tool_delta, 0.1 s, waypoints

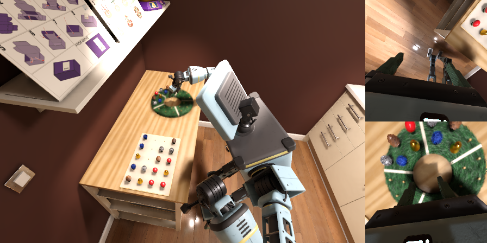R -64 898 1138, -27 94 21, 60 -1 80, 56. L 101 733 201, -1 100 0, -18 0 98, 110. Base. Camera 1837, 2 73 68, 100 -3 0

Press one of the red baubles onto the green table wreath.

R443419478509500478500 L500500500500499500500 B500500500
